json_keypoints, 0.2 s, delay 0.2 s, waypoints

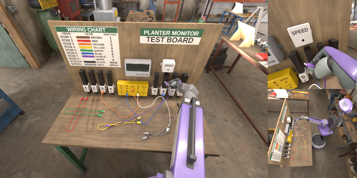R 675 -232 1106, 59 54 -60, 70 -72 5, 0, tips 17 38 121, 16 61 122, 7 32 70, -8 29 64, -17 31 56. Base. Camera 38 154 1692, 73 -14 -67, -19 -98 0
{"arm": {"points": [603.7, -295.8, 1178.5, 667.7, -224.4, 1105.7, 681.6, -238.7, 1106.6], "thumb": [16.9, 38.0, 121.5], "index": [15.9, 61.2, 122.1], "middle": [6.7, 32.4, 69.7], "ring": [-8.0, 28.5, 64.3], "little": [-17.2, 31.0, 56.2]}, "base": [0.0, 0.0, 0.000]}

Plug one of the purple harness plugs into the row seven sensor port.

{"arm": {"points": [591.9, -300.8, 1126.4, 675.0, -271.3, 1044.3, 680.8, -290.8, 1045.8], "thumb": [21.4, 70.1, 103.4], "index": [22.8, 26.4, 106.1], "middle": [6.6, 32.4, 69.5], "ring": [-8.2, 28.4, 63.2], "little": [-16.7, 31.1, 57.0]}, "base": [-0.1, -0.9, 0.000]}
